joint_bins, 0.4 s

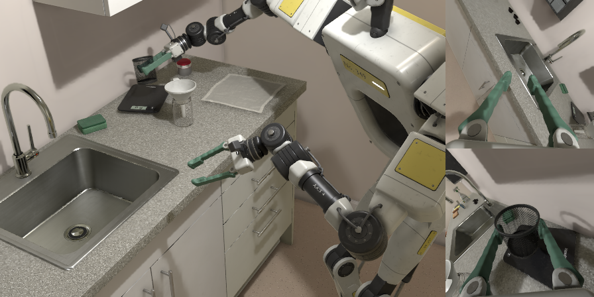R joints 61 92 -86 59 34 32 -54, 521 -878 139, 93 6 -36, -6 -95 -31, 78. L joints 76 14 -71 112 -4 -73 -84, 624 -84 177, 82 -40 -42, -16 -86 49, 39. Torso joints 485. Camera 1098 1244 1171, -32 -77 -55, -91 41 -4

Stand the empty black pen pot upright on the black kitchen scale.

119 121 126 132 128 93 74 147 128 128 128 128 128 128 128 80 128
